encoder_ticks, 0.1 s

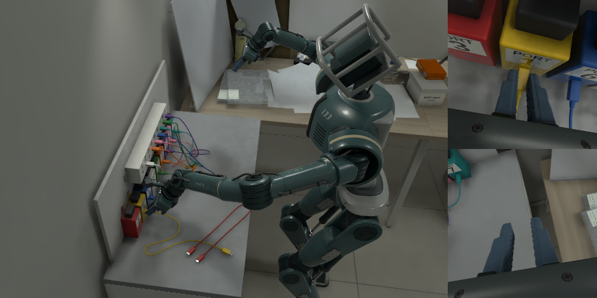R joints 35 78 -10 117 74 -87 28, 462 -408 260, 57 -1 -82, 0 -100 1, 22. L joints 91 33 -117 70 67 -39 57, 683 248 44, 60 1 -80, 1 -100 -1, 12. Torso joints 383. Base. Camera 317 1190 1175, 9 -75 -65, -99 -13 2
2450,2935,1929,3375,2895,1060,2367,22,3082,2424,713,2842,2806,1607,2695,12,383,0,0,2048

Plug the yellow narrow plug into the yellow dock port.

2450,2935,1929,3375,2895,1060,2367,22,3082,2424,714,2841,2806,1608,2694,22,383,0,0,2048
